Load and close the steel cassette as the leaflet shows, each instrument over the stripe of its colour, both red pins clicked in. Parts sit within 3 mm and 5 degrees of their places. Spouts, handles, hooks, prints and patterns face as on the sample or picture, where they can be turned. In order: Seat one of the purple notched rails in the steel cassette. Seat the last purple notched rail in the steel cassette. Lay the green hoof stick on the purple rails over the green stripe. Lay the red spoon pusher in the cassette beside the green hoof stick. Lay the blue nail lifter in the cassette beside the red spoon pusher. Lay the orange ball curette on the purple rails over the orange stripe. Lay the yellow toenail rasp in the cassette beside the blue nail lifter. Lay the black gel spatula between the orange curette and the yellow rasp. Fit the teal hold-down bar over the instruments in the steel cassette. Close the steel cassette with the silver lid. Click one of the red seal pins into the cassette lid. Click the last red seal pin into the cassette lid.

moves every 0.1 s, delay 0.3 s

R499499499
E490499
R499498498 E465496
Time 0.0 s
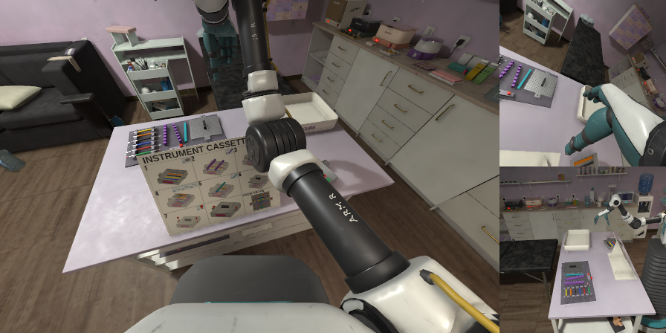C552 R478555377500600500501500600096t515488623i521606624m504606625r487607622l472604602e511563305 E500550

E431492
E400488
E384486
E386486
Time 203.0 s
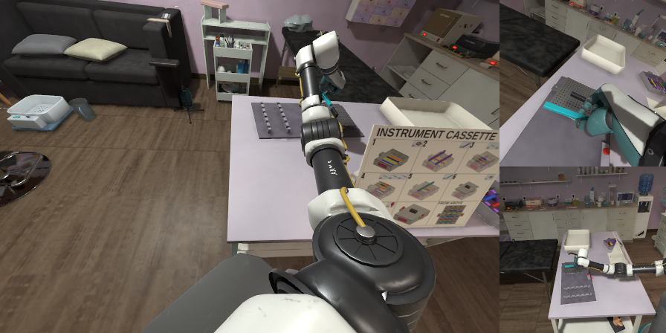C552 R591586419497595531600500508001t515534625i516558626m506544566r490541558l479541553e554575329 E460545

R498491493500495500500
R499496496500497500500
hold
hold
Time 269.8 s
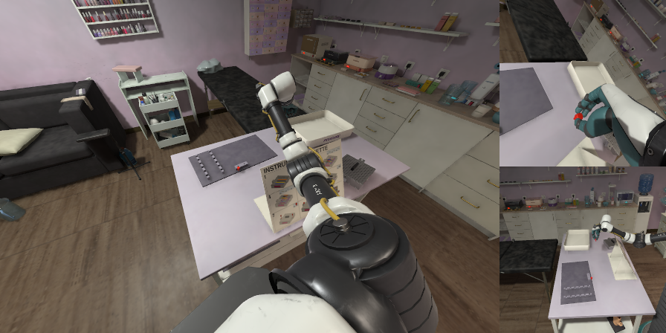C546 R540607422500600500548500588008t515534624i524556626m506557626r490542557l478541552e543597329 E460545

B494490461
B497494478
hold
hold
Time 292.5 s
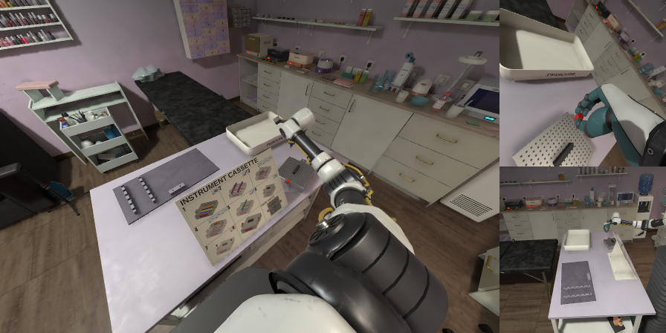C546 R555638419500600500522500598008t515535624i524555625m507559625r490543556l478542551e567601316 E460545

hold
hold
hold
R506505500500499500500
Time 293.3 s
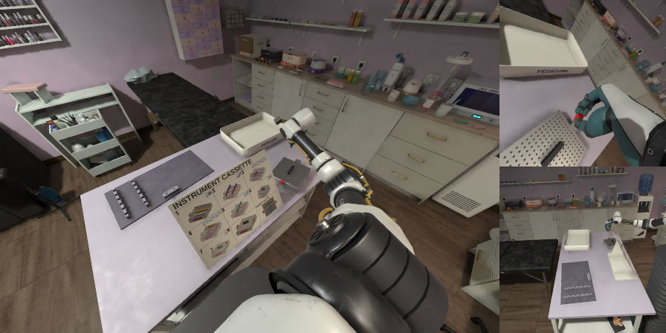C545 R556638420500600500521500598008t515535624i524555625m507559625r490543556l478542551e568601317 E460545

R526542502500495500500
R518531502501497500500
R509520500501498500500
R503508499
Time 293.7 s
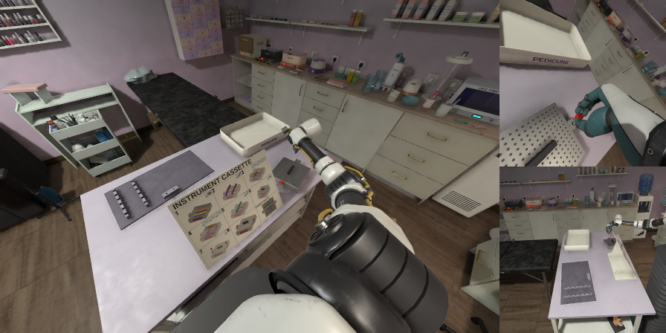C545 R566652421500600499515501599008t516535624i524556626m507559625r490543556l478542551e568602316 E460545

hold
hold
R500497498t500509497m499494497
hold
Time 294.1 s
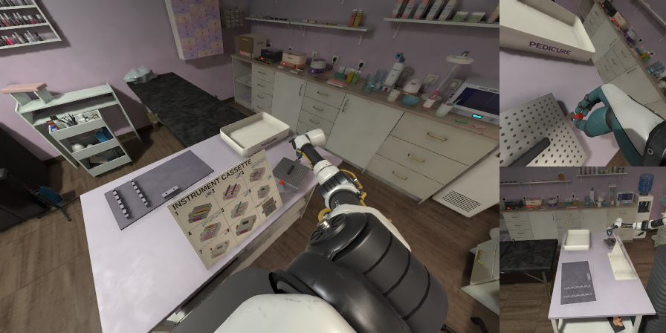C546 R571662422500600500511500599008t516535624i524556626m507559625r490543556l478542551e564604317 E460545

hold
hold
hold
hold
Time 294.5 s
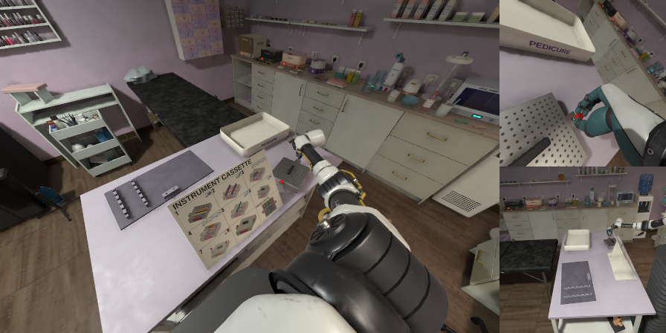C545 R571662422500600500511500599007t516535624i524556626m506558625r490543556l478542551e564604317 E460545

hold
hold
Rt499509497m500495498
hold
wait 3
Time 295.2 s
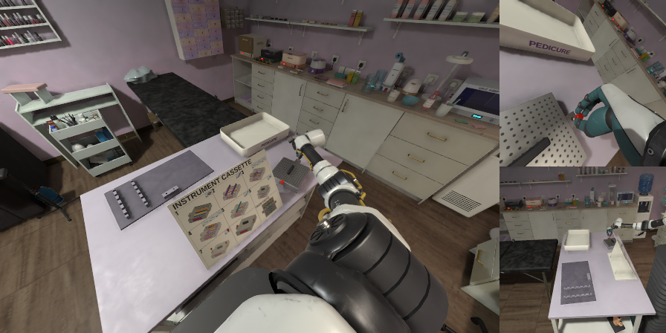C545 R571662422500600500511500599007t515535624i524555626m506558625r490543556l478542551e564604317 E460545

R499497497
hold
hold
R499498498
hold
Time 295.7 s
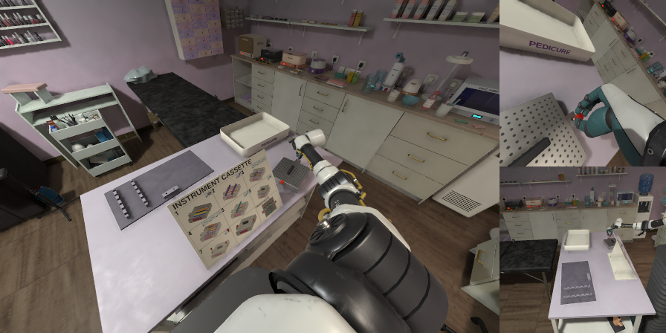C545 R571662422500600500511500599007t515535624i524555626m506558625r490543556l478542551e565604317 E460545

hold
R500499498499500503500
R500500499499500505500
R500502500499500505500
R499505499
R499505498
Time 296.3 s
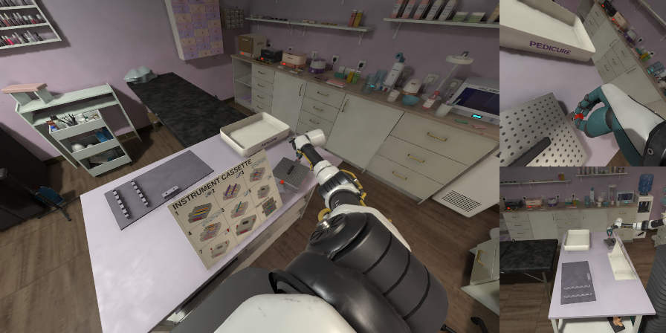C545 R571662422498600500511501599007t515535624i524555626m506558625r490543556l478542551e565604317 E460545

R499504498
hold
R499501497
hold
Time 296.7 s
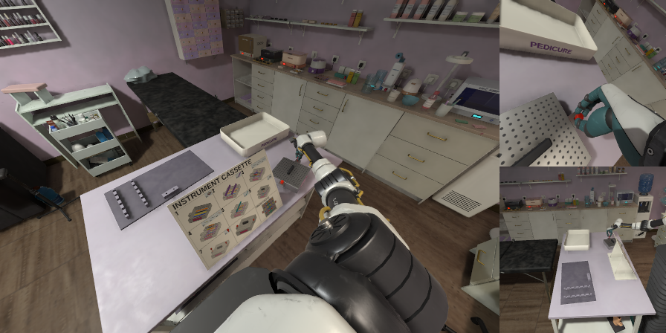C545 R571665422494600499511502599007t515535624i524555626m506558625r490543556l478542551e562603319 E460545

hold
hold
hold
hold
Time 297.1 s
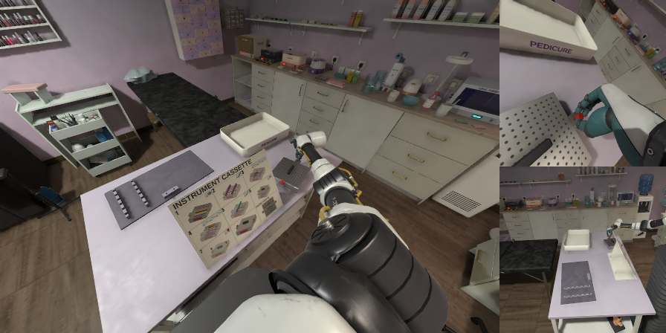C545 R571665423494600499511502599007t515535624i524555625m506558625r490543556l478542551e562603319 E460545

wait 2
Rt502516495i498493497m500492497r500499501
R499501497t503525490i497488495m500488494
R499505496t503526489i497488495m499487494
R499509495t503526489i498487495
R499513495m499486493r499501499
R499514495
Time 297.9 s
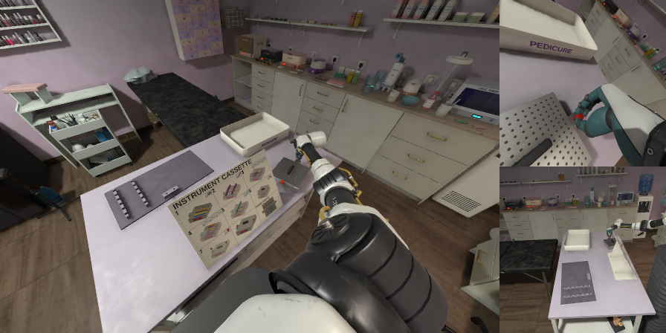C545 R571665423494600499511502599006t515535624i523555625m506558625r490543556l478542551e561603319 E460545

R499518493i497490495
R498522493i496490495m500487494
R499525493
R500525494
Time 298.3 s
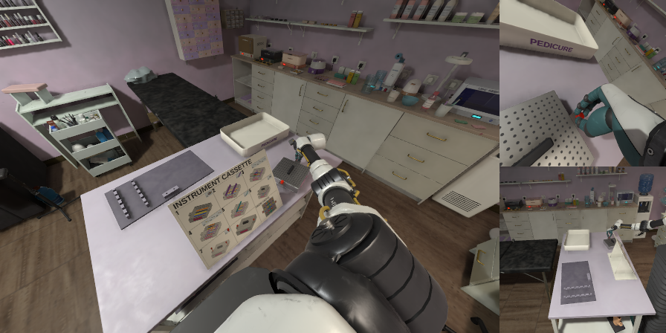C545 R572668423494600500511501599003t515537623i525552625m505558625r490543556l478542551e560604321 E460545

R500525493
R500524493
R500521494
R500516495
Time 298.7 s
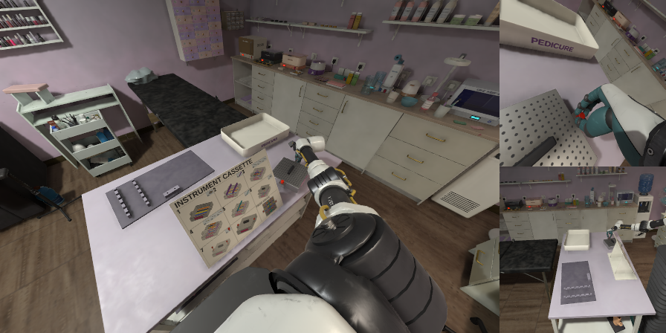C545 R572669424494600502511499599004t515537623i524552624m505558624r489543556l478542551e558603324 E460545

R500509496
R500502498
R500497499
R500494499
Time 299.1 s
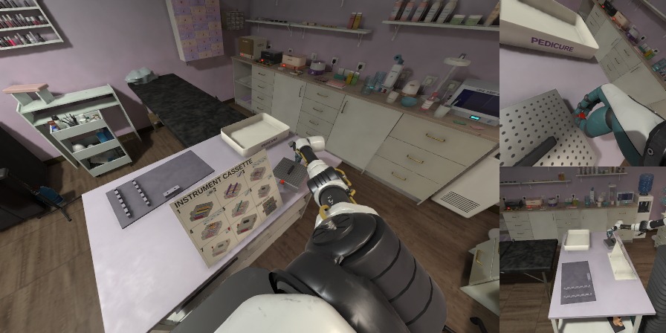C545 R572669424494600501511499599004t515537623i524552624m505559624r489543556l478542551e559604323 E460545

R499494499
hold
hold
Rt502519492i498491496m500489495
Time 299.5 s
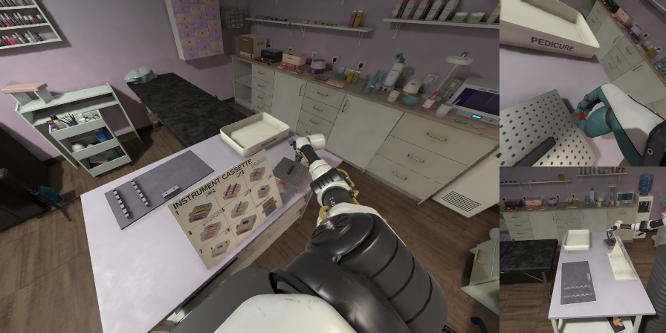C545 R571668422494600499511502599004t515537623i524553624m505559625r489543556l478542551e560604320 E460545

Rt501506498i499497499m500496498
Rt500499500i500501500m500501500
Rt500497500i500503500m500503500
Rt500495500i500505500m500505500
Rt500492500i500511500m501507500r500498503l501498503
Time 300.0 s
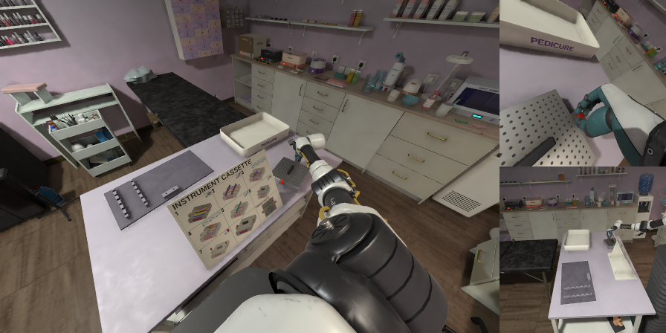C546 R571668422494600499511502599006t515536623i524553625m505560625r489543556l478542551e560604319 E460545

Rt500494501m501504500r500499503l500499503
Rt500497501m501501500r500498506l500499504
R500498497r500499503l500499502
R499493497501500499500i499500500r500500502l501500502
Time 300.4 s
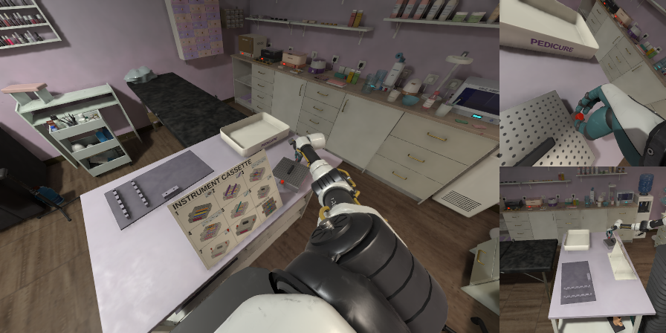C545 R571667422494600499511502599020t515530624i524562625m506566625r490542558l478541553e560604319 E460545

R499488497501500498500r500500502l501498503
R499486497501500496500l501499504
R499487498501500495500r500500502l501499503
Rr500500502
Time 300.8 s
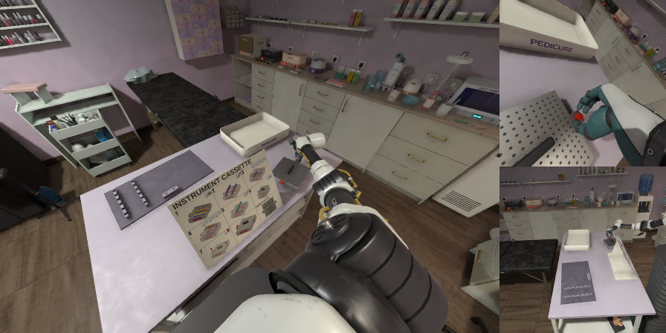C546 R571666422495600499511501599023t515528624i524566625m506566625r490541561l478540556e561604319 E460545

R499496498r500500502
R499498498
Rr500499501
hold
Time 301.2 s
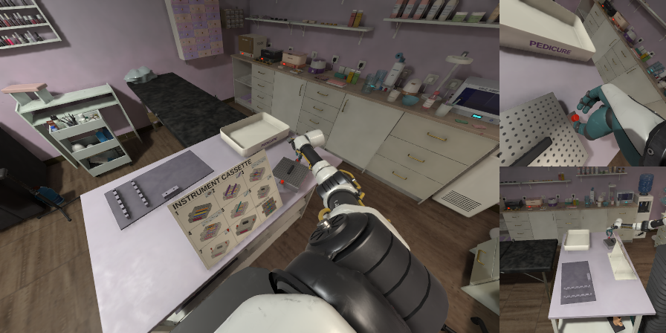C545 R571663422500600500511500599023t515528624i523565625m506566625r490541565l479539559e564604317 E460545

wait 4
R499492498
R499485498t500494500i500506501m500506500
R500473498t500483500i500517501m500517500
R500463498i500516500
R500457498
R499458498
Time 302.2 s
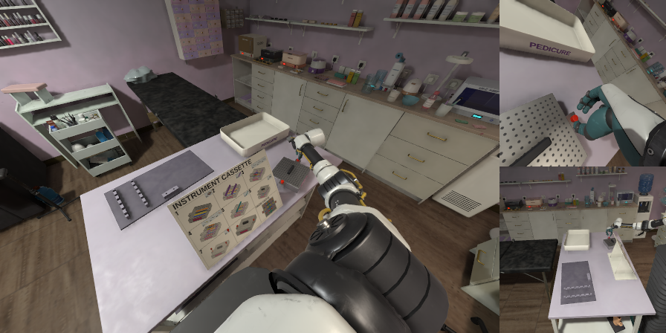C546 R571661422500600500511500599023t515528624i523566625m506566625r490540566l479539559e565603317 E460545

R499468498
R499479498
R499490498
hold
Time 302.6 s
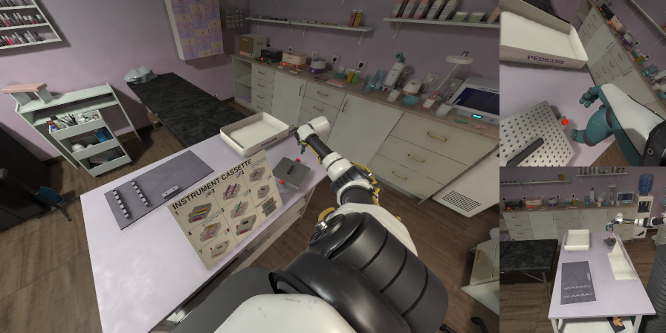C545 R571647422500600500511500599056t515512625i523582625m506582625r490540566l479539559e573597316 E460545

hold
hold
hold
hold
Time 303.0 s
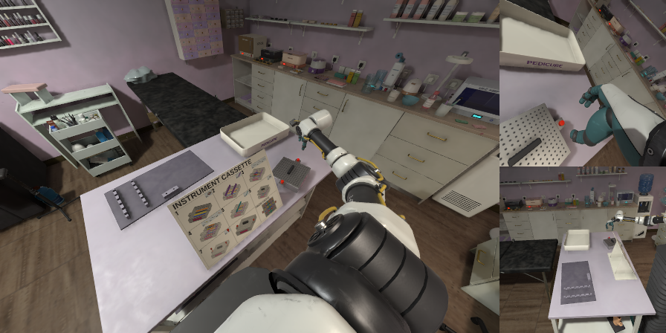C545 R571640422500600500511500599057t515511624i523582625m506583625r490540566l479539559e575594316 E460545

hold
hold
hold
hold
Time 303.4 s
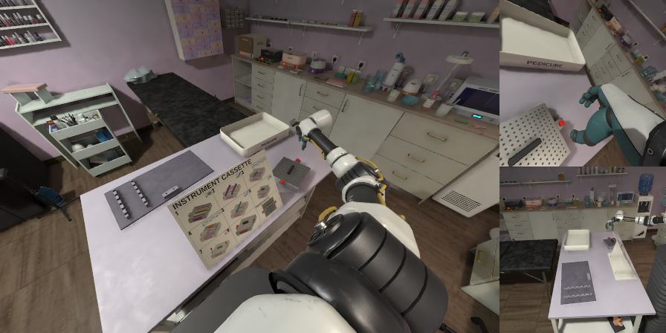C545 R571640422500600500511500599057t515511624i523582625m506583625r490540566l479539559e575594316 E460545

hold
hold
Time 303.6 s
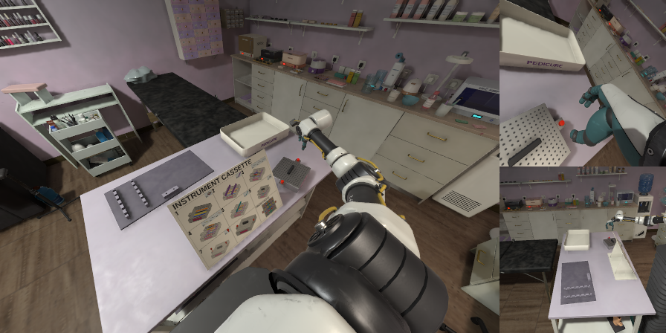C545 R571640422500600500511500599057t515511624i523582625m506583625r490540566l479539559e575594316 E460545

hold
hold
hold
hold
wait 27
done
